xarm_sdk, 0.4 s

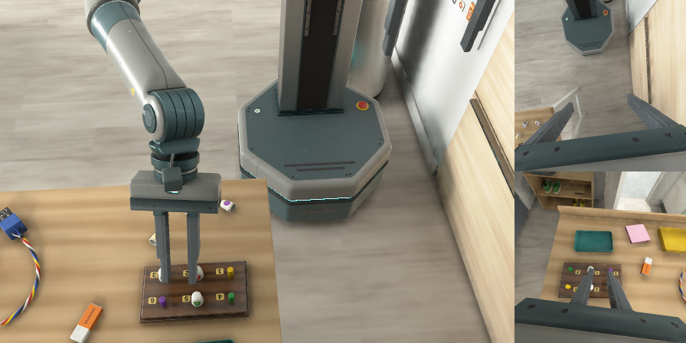R 873 -388 73, 53 -6 -85, -12 -99 0, 31. L 555 51 249, 0 0 -100, 0 100 0, 128. Camera 1224 -287 797, -60 4 -80, 7 100 0
right.set_servo_cartesian([873.2, -388.4, 72.9, -179.9, -32.2, -6.7])
right.set_gripper_position(207)
left.set_servo_cartesian([555.5, 51.3, 248.9, 179.8, -0.1, -179.9])
left.set_gripper_position(850)

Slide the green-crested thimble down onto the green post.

right.set_servo_cartesian([893.6, -364.4, 66.6, -179.9, -31.7, -8.8])
left.set_servo_cartesian([556.1, 51.6, 248.7, 179.9, -0.1, -180.0])
